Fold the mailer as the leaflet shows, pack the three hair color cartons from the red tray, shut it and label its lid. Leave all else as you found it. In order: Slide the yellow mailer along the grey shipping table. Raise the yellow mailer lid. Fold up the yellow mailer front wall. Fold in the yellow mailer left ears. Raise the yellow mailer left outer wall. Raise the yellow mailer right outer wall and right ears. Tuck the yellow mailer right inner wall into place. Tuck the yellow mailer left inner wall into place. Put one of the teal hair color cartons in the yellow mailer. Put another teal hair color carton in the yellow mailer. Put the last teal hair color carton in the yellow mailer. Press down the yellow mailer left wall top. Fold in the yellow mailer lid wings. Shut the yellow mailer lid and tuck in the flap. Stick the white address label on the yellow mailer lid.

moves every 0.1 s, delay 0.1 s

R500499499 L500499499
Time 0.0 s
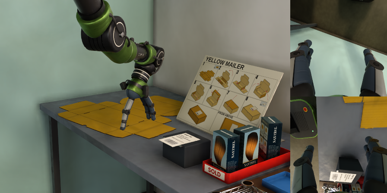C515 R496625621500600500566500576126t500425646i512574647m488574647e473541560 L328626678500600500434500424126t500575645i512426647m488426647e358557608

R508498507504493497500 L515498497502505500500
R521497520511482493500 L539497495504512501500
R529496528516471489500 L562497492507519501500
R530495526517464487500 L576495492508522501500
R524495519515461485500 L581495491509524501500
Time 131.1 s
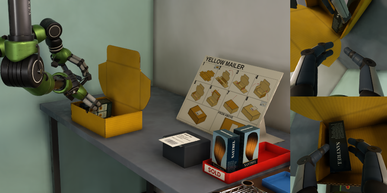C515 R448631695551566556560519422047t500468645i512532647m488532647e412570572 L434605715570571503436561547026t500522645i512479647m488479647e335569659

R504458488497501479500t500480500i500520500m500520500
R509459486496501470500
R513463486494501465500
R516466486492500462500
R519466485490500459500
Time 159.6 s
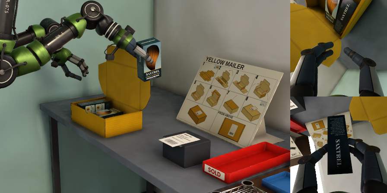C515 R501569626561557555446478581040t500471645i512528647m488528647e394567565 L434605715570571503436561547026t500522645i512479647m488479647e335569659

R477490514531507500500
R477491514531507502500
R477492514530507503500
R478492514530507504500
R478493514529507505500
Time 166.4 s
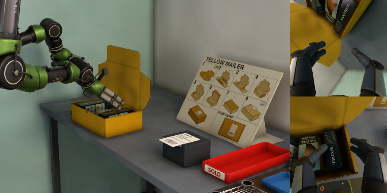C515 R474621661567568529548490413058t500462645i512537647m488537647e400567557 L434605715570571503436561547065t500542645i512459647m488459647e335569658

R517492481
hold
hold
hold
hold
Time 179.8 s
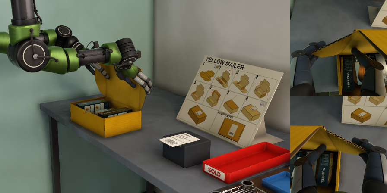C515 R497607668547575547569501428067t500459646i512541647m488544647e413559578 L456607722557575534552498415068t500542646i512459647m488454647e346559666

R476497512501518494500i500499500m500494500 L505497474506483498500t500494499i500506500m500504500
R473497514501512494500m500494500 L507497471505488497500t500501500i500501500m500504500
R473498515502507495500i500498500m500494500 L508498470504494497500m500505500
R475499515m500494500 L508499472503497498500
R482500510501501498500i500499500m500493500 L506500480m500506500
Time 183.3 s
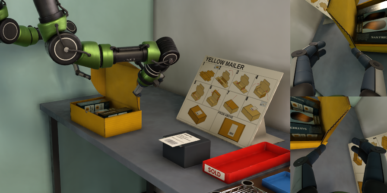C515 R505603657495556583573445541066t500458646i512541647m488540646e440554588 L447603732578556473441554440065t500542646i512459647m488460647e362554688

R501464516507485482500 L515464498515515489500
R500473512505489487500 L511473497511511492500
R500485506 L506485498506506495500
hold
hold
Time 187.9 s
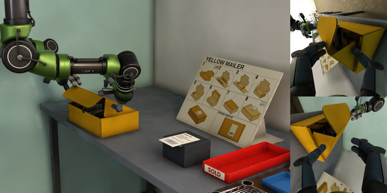C515 R472608648465534587483406530065t500458646i512539647m488540646e408558577 L431618697564543436489587548065t500542645i512460646m488460647e342558661

R503478509489529535500
R495483511486528535500 Li500503500
R488489513484528534500
R481495515482527533500
R475500517480527532500
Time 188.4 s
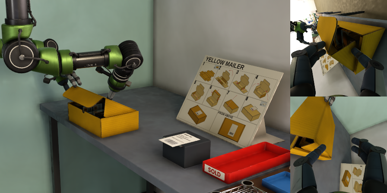C515 R474599652486537592542418539065t500458646i512540646m488540646e409558577 L431618697564543436489587547065t500542645i512460646m488460647e342558661

R469505518478528531500
R464510519477529529500
R459515519476529527500
R454520520476529526500
R460524519479523520500
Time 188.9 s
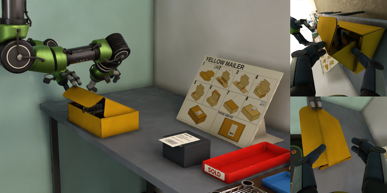C515 R462602660500561579585458532065t500458646i512540646m488540646e405558573 L431618697564543436489587547065t500542645i512460646m488460647e342558661

R474530515486512511500 L500500499
R488528509493503503500 L499496504500501501500
R497519504 L498488512500502502500
L508483524501503505500
L527483535501503509500i500499500
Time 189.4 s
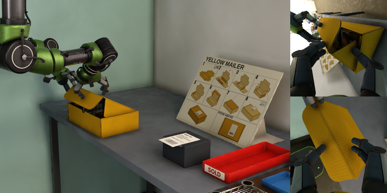C515 R451612665503575566595477522065t500459646i512540646m488540646e406558571 L431617699563543436489587548064t500541645i512461646m488460647e342558662

Rt500499500 L547487539502502513500t500501500i500498500
L562491536503501517500i500497500
L570497524504501519500
L574503509504501520500t500501500
L573510491504501520500
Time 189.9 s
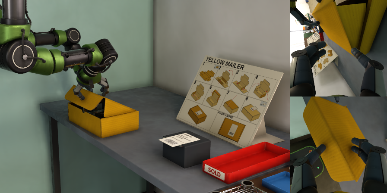C515 R452613665503575566595477522066t500458645i512540646m488540646e406558572 L448613712553555435475583550064t500541645i512460646m488460647e361556681

L569515475504501519500
Rt500501500 L562519464504500517500
L553521458504500515500
R501501502500497497500 L537522458503500511500
R504504507500492493500 L518521463502500507500
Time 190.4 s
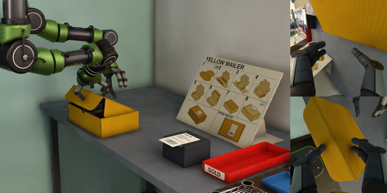C515 R452613665503575566595477522066t500458645i512540646m488540646e406558571 L476620704535570438455571554065t500542645i512460646m488460647e391543690

R507508511499488489500 L503517473
R508510513500487487500 L497510485501500501500
R507512512500489488500t500502500
R506514510501493490500
R503516505501498494500
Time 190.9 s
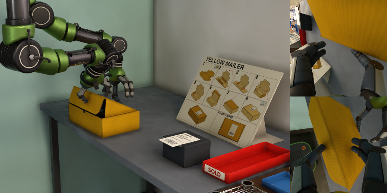C515 R454616669503575566587466535067t500457645i512540646m488540646e410558575 L481626694531573439451567556065t500541645i512459646m488460647e398539687

R500517500501503499500t500503500
R495515495501505502500 Lt500501500
R490510491501505502500t500504500
R487508490501503500500
R487510490501501498500t500504500
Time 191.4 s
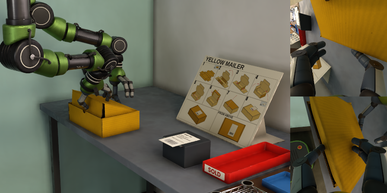C515 R454622669506574566587463534068t500457645i512540646m488543646e409558574 L481626694531574440451567556064t500541645i512459646m488460647e398539687

R489513491502500496500t500502500i500498500 Lt500502500
R491517493502499494500t500504500i500495500m500492500
R493520495502498493500t500503500i500496500 Lt500501500
R494524497501498493500t500500501i500498500m500492500 Lt500499500
R496524499502497493500t500498500i500501500m500493500 Lt500499500
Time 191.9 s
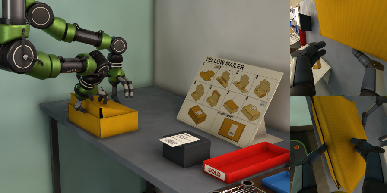C515 R450626666510572569584457533063t500462645i512537647m488548646e406558570 L480626693531573439451567556066t500543645i512459646m488460647e398539687

R496522500502497493500t500498500
R496518500501497494500t500498500i500502500
Rm500494500
R497507500m500492501 L498499500
Rt500501500i500499500m500490501
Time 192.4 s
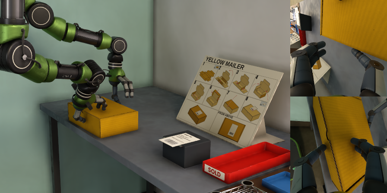C515 R450633666515569571577447535068t500459645i512538646m488550645e405558568 L480626693531573439451567556065t500542645i512459646m488460647e398539687

Rt500499500i500502500m500488501
Rm500486501
Rm500484501
Rm500482501
Ri500501500m500481501
Rm500480501
Rm500478501
Rm500477500 L499499501
Rm500476500
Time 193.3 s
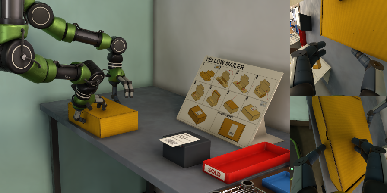C515 R450633666517568571577446534070t500458645i512540646m488548647e405558568 L480626693531573439451567556065t500542645i512459646m488460647e398539687

Rm500475499
Rm500473499
Rm500472498
Rt500501500m500472498
R496504499m500471497 L500498501t500496500i500504500m500504500
R492493496m500470497 L503486507t500488500i500512500m500512500
R489479492t500502500m500469496 L505471512500499500500t500488500i500512500m500512500
R490465487m500471496 L502457514499492503500t500488500i500512500m500512500
R496457483t500501500 L496452511497484506500t500498500i500501500m500502500
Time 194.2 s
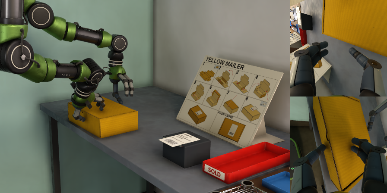C515 R449631666516569571577446535062t500458645i512540646m488533647e404557566 L481623695531573439451567556048t500533645i512468646m488468647e398540688

R511460480500500501500t500499500m500510502 L490463506495473510500t500491498i500507499m500507499
R525470478t500499500m500521503 L486479503493465512500t500495500i500505500m500505500
R537483475m500522502 L485493502492459514500i500505500
R542490473m500514501 L485499502492457515500t500499500i500501500m500502500
R543496470m500507500 L486499502492456516500t500490497i500507498m500508498
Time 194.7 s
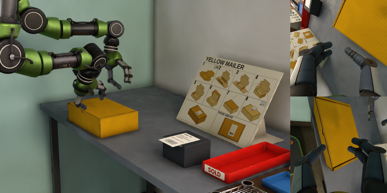C515 R454617658514569571578448535062t500458645i512540646m488534647e399557565 L478610699543574449426562528030t500524645i512476646m488477647e390545686

R541498467 L485500501492457516500t500498500i500502500m500502500
R539500464 L485499501492457515500t500494499i500505499m500505499
R537501462 L485499501492457515500t500505502i500498501m500497501
R535502461501500499500 L485499501492456515500
R534504460502501498500 L486499501492456516500
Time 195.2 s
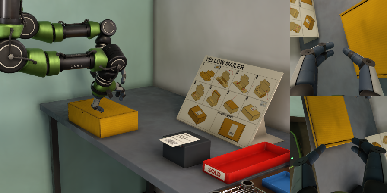C515 R470616646514569571578448535065t500458645i512540646m488540647e401558572 L474610700551580468414546477021t500519644i512480646m488481646e382549684

R533505459506501495500 L486499501492456516500
R531507457510501493500 L486499501492456516500
R529508456514502489500 L486499502492456515500
R528508455515502486500 L486499502492456515500
R526508455515503483500 L487499502492456515500
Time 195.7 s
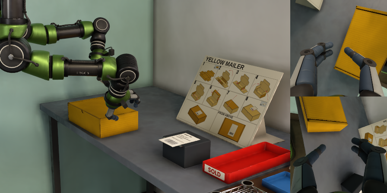C515 R485618627519560578574440529066t500458645i512540646m488541647e404558577 L468610701544589491443521421028t500523646i512478646m488478647e376552681

R525509455513504481500 L487499502492456516500
R524510454510504480500 L487499502492456516500
R524510454508504480500 L487499502492456515500
R524510454506505479500 L487499502492456515500
R523510454504505479500 L487499502492457515500
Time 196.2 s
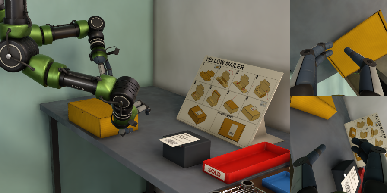C515 R497622609535538586557419513066t500458645i512540646m488541647e407558580 L463610703524597503499504400028t500523646i512478646m488478647e372554679

R522510454501506479500 L487499503493457515500
R522510453499506479500 L488499503493459515500
R521511454497506480500 L491499502495470510500
R520511453495506480500 L495499501497483506500
R520511453493506481500
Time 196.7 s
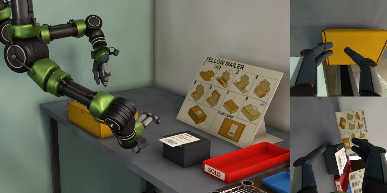C515 R507626590550522584531405507066t500458645i512540646m488541647e414559578 L458610704502600501554500416028t500523646i512478646m488478647e370554678

R519510455492506483500
R513507468494505488500
hold
hold
hold
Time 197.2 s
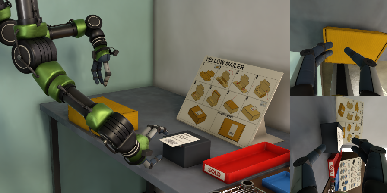C515 R514629574560517578511401513066t500458645i512540646m488541647e420558573 L457610704500600500559500419028t500523646i512478646m488478647e370554678

hold
hold
hold
hold
hold
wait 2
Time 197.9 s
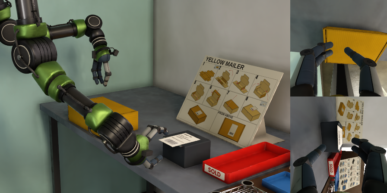C515 R514629574560517578510401514066t500458645i512540646m488541647e420558574 L457610704500600500558500419028t500523646i512478646m488478647e370554678

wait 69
R501499504t500508500i500492500m500492500
R503500508t500512500i500488500m500488500
R506501512t500512500i500488500m500488500
R507501514t500512500i500488500m500488500
R508501515t500512500i500488500m500488500
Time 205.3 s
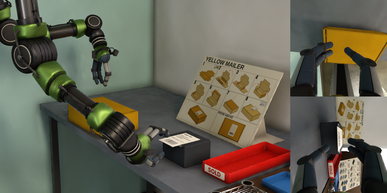C515 R516630576560517578510401514044t500469646i512530647m488530647e420558574 L457610704500600500558500419028t500523646i512478646m488478647e370554678

R508501514t500503499i500498499m500497499
R507501513t500502500i500498500m500497500
R506501512t500502500i500499500m500498500
R505501510t500507498i500494499m500495499
R504500508500501500500t500501500i500499500m500499500
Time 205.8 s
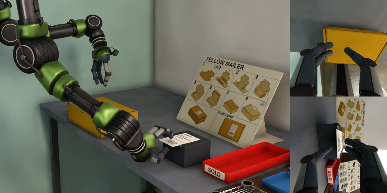C515 R519631582560517578510401514028t500477645i512523646m488522647e421558574 L457610704500600500558500419028t500523646i512478646m488478647e370554678

Rt500503499i500497499m500497499
Rt500500501i500499501m500499501
R499499501t500502500i500499500m500499500
Rt500506498i500496499m500496499
Rt500501500i500499500m500499500
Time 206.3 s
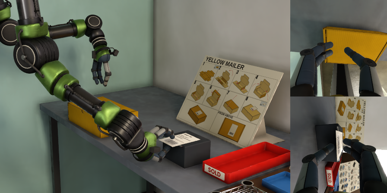C515 R520631583561517577511402514022t500481645i512519646m488519646e421558574 L457610704500600500558500419028t500523646i512478646m488478647e370554678

Rt500498501m500500501
Rt500501502i500497501m500497501
hold
Rt500504500i500496500m500495500
Rt500505500i500495500m500495500
Rt500505500i500495500m500495500
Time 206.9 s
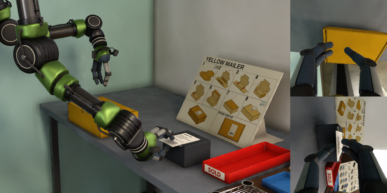C515 R520631583561517577511402514013t500485646i512515646m488514647e421558574 L457610704500600500558500419028t500523646i512478646m488478647e370554678

Rt500505500i500495500m500494500
Rt500505500i500495500m500494500
Rt500505500i500495500m500494500
Rt500505500i500495500m500495500
Rt500503499i500498499m500497499
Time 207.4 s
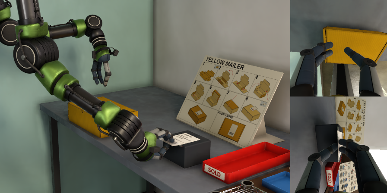C515 R520631583561517577511402514000t500492646i512508647m488507647e421558574 L457610704500600500558500419028t500523646i512478646m488478647e370554678

Rt500511494i500492496m500491495
Rt500519489i500486493m500485492
Rt500521488i500484492m500483491
Ri500483492m500482491
R497499498
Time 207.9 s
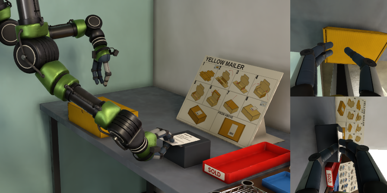C515 R520631584561517577511401514000t500494645i512507646m488506646e421558574 L457610704500600500558500419028t500523646i512478646m488478647e370554678

R494498497
R490494494
R485489491
R481479487t500518490
R479469486
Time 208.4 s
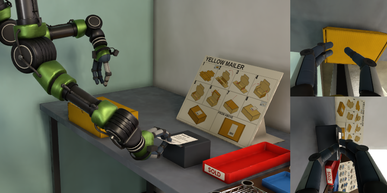C515 R517629582561517577511402514000t500495644i512507646m488506646e419558575 L457610704500600500558500419028t500523646i512478646m488478647e370554678

R478461486
R478455487
R479452488
R480450489
R484451498500498502500
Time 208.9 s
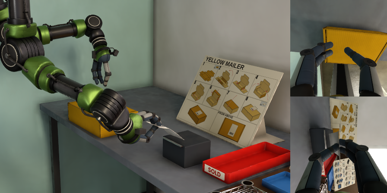C515 R509612576561518577511402514000t500495644i512507646m488506646e409558581 L457610704500600500558500419028t500523646i512478646m488478647e370554678

R491455514499497505500
R497459528498495508500
R501462538497495509500
R502464542496495510500
R501466544495495509500
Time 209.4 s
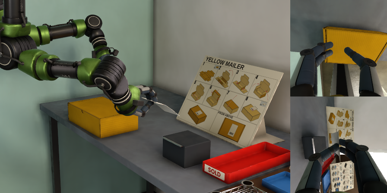C515 R506595584556526579519403518000t500495644i512507646m488506646e403558584 L457610704500600500558500419028t500523646i512478646m488478647e370554678

R500467544494494508500
R499468545494494507500
R498469545493494506500
R496471547493494505500
R494473548492493504500
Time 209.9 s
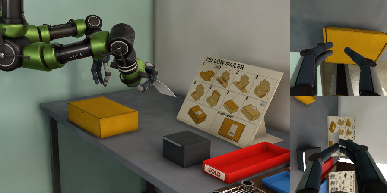C515 R507583601547538580528408527000t500495644i512507646m488506646e402558581 L457610704500600500558500419028t500523646i512478646m488478647e370554678

R491475549492493502500
R489478549492493500500
R487482550493492499500
R484486550494492497500
R481491550496491495500
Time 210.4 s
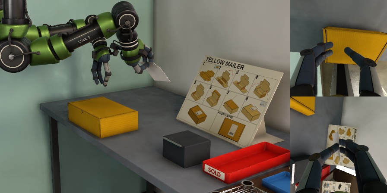C515 R503573623537549579527413542000t500495644i512507646m488506646e405558578 L457610704500600500558500419028t500523646i512478646m488478647e370554678

R478496549498490494500
R475501547500490493500
R472506545502489493500t500517491i500483491
R470512542504488493500
R468517539506490494500
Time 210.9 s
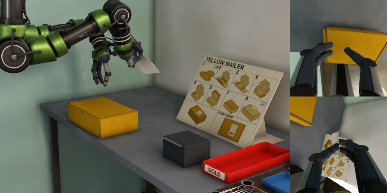C515 R494573643531548582513412546000t500495644i512506646m488506646e403558574 L457610704500600500558500419028t500523646i512478646m488478647e370554678

R466522536508493495500
R465525533509500496500
R464529530510508497500
R462531528510514498500
R461533525511517499500
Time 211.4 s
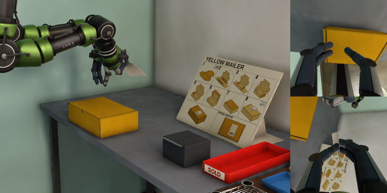C515 R482581657530538588505408538000t500495644i512506646m488506646e396556566 L457610704500600500558500419028t500523646i512478646m488478647e370554678

R462535522511517500500
R462537519512516500500
R463538518511514500500
R463538517511513501500
R463539515511511501500
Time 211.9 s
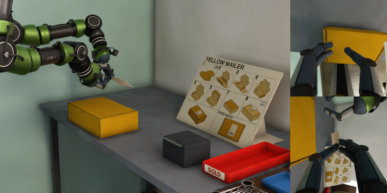C515 R466597668552523582512403520000t500495644i512506646m488506646e397553551 L457610704500600500558500419028t500523646i512478646m488478647e370554678

R463539514511510502500
R469532511509508502500
hold
R491508502
hold
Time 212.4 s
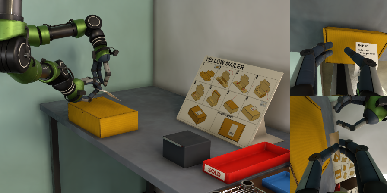C515 R454610672561515578515401507000t500495644i512506646m488506646e408554550 L457610704500600500558500419028t500523646i512478646m488478647e370554678

hold
hold
R499509499497500504500
R499519499495499508500
R499524498492499511500
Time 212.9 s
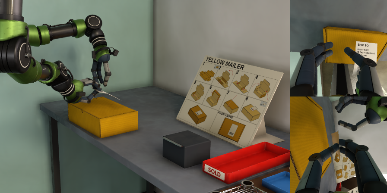C515 R454612672561517578517402508000t500495644i512506646m488506646e408554551 L457610704500600500558500419028t500523646i512478646m488478647e370554678

R498522498492499513500
R497517498491499514500
R496512498491499513500
R497507498494499510500
hold
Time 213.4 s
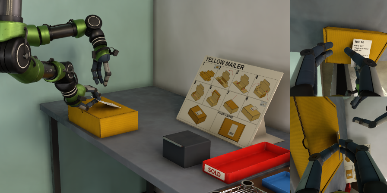C515 R453620671555537575534408519000t500495644i512506646m488506646e407555554 L457610704500600500558500419028t500523646i512478646m488478647e370554678

hold
hold
hold
L508508483
L518517467
L526525453
